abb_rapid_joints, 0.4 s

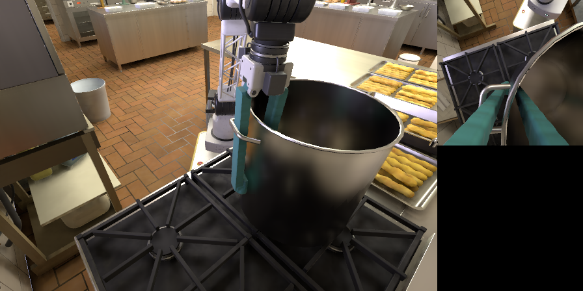R joints -7 28 59 -3 92 -13, 949 95 142, 2 -5 -100, -35 94 -6, 5. Torso joints 153. Camera 1361 60 589, -78 -7 -63, -8 100 -1
MoveAbsJ [-7.5,28.2,58.9,-3.1,91.9,-13.0], vmax, fine, tool0;
g_MoveTo 5.1;
Set_torso [152.7];

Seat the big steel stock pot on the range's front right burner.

MoveAbsJ [-2.8,31.0,50.2,7.0,100.8,-16.1], vmax, fine, tool0;
g_MoveTo 0.0;
Set_torso [154.0];
